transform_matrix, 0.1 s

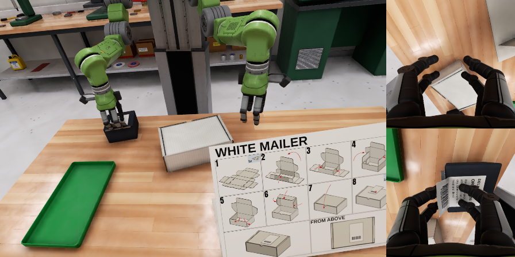R 422 -123 94, -3 -2 -100, -92 -39 4, 31, tips 18 -23 147, 18 24 147, -18 24 147, -18 -22 147. L 413 396 172, 0 0 -100, 99 -17 0, 47, tips 19 32 147, 18 -31 147, -18 -31 146, -18 31 147. Base. Camera 1003 396 601, -73 -25 -63, -25 96 -10
right matrix: 0.386 -0.922 -0.033 0.422 -0.923 -0.386 -0.017 -0.123 0.003 0.037 -0.999 0.094; gripper: 0.031; thumb: 0.018 -0.023 0.147; index: 0.018 0.024 0.147; middle: -0.018 0.024 0.147; ring: -0.018 -0.022 0.147
left matrix: 0.166 0.986 0.001 0.413 0.986 -0.166 0.001 0.396 0.001 0.001 -1.000 0.172; gripper: 0.047; thumb: 0.019 0.032 0.147; index: 0.018 -0.031 0.147; middle: -0.018 -0.031 0.146; ring: -0.018 0.031 0.147
base: 0.000 0.000 0.000

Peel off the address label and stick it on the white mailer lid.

right gripper: 0.022; thumb: 0.018 -0.018 0.147; index: 0.018 0.019 0.147; middle: -0.018 0.018 0.147; ring: -0.018 -0.016 0.147
left matrix: 0.166 0.986 0.001 0.413 0.986 -0.166 0.001 0.396 0.002 0.000 -1.000 0.172; middle: -0.018 -0.032 0.147; ring: -0.018 0.032 0.147
